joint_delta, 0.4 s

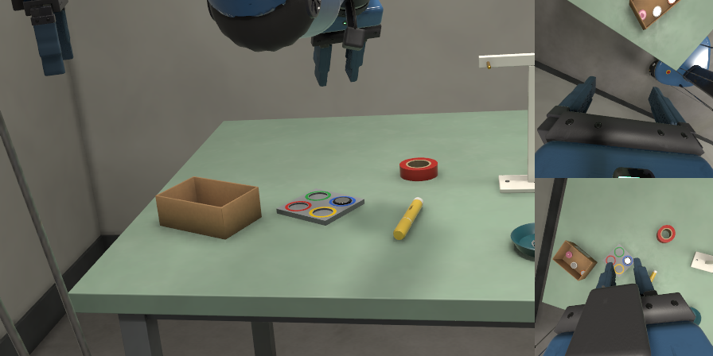R joints -1 29 72 16 -76 -33, 701 -144 214, 41 28 -87, 56 -83 0, 35. L joints 4 29 87 0 -115 114, 594 247 265, 2 -1 -100, -89 -46 -1, 94. Torso joints 817. Camera -401 -494 480, 86 37 -34, 36 -93 -10

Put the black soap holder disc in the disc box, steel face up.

R500500504500496500500 L500501503500496500500 T462
